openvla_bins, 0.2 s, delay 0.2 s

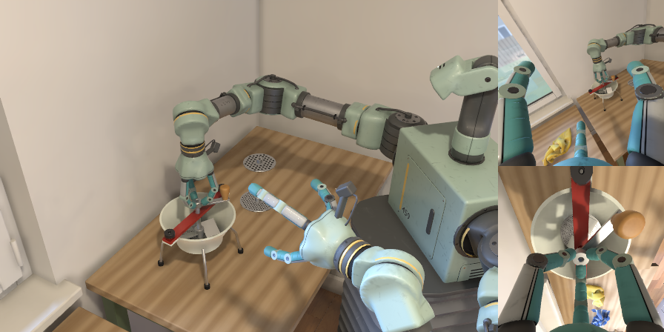R -134 88 1382, 1 83 56, 46 50 -74, 19, tips 0 -17 146, 15 9 145, -15 8 146. L 57 74 912, -61 -38 70, 77 -49 40, 142, tips 0 82 147, 71 -41 147, -71 -41 147. Base. Camera 1050, -1 -83 -56

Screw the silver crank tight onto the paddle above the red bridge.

128 128 128 129 194 173 6 128 128 128 128 128 128 128 128 128 128 128 128 128 128 128 255 128 128 128 128 128 128 128 128 128 128 128 128
